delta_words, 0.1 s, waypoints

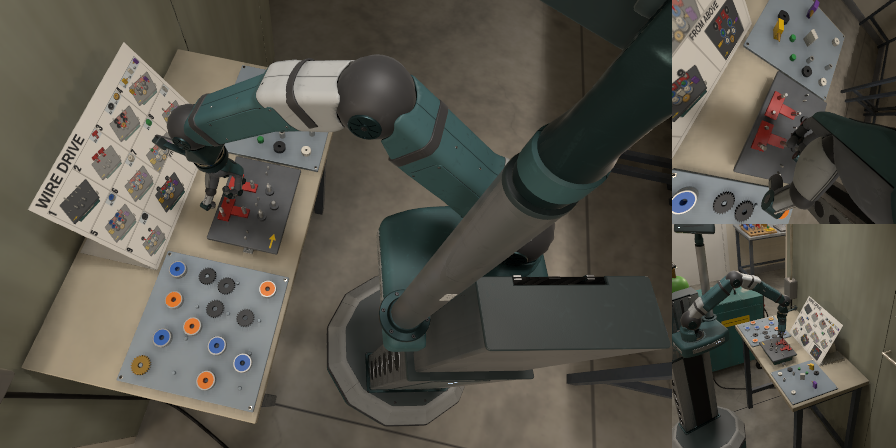R -207 834 398, -18 81 -56, 53 55 65, 30, tips 16 16 107, 16 77 107, 6 44 74. Base. Camera 1827, 4 92 39, 100 -5 0

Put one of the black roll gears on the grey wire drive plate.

R left 5 down 5 near 20 ccw 16 tipleft 6 close 1t500500499i500500500m500501500 B500500500
